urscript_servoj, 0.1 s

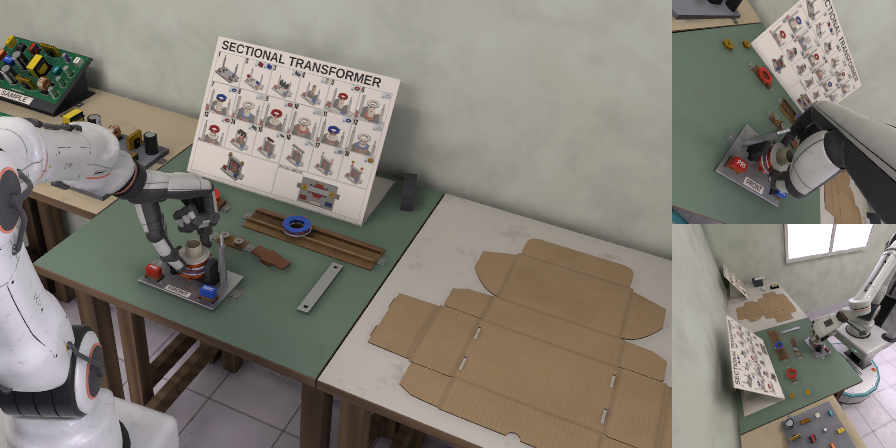R joints -20 -23 144 -66 50 44, 446 4 66, -2 -34 -94, 99 -16 4, 32, tips 21 30 176, 22 104 178, 9 62 94, -14 59 84, -30 58 76. Torso joints 357. Base. Camera -479 -549 899, 77 24 -58, 33 -94 5
servoj([-0.3478, -0.4016, 2.5048, -1.1509, 0.8747, 0.7746])
rq_move(196)
set_thumb([0.021, 0.030, 0.176])
set_index([0.022, 0.104, 0.178])
set_middle([0.009, 0.062, 0.094])
set_ring([-0.014, 0.059, 0.084])
set_little([-0.030, 0.058, 0.076])
set_torso([0.357])
set_base([0.000, 0.000, 0.0000])

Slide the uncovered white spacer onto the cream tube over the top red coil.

servoj([-0.3467, -0.4023, 2.5056, -1.1504, 0.8733, 0.7753])
rq_move(224)
set_thumb([0.021, 0.032, 0.176])
set_index([0.022, 0.102, 0.178])
set_middle([0.009, 0.062, 0.095])
set_ring([-0.014, 0.059, 0.085])
set_little([-0.030, 0.057, 0.077])
